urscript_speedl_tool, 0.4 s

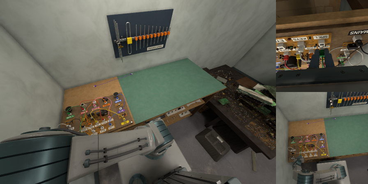R -382 677 161, -24 79 56, -92 -1 -38, 13. Base. Camera 745, 0 78 62, 100 0 0

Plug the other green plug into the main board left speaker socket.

speedl(in_tool([0.017, 0.000, 0.022, 0.00, 0.00, 0.00]), a=5)
rq_move(255)
set_base([0.000, 0.000, 0.000])
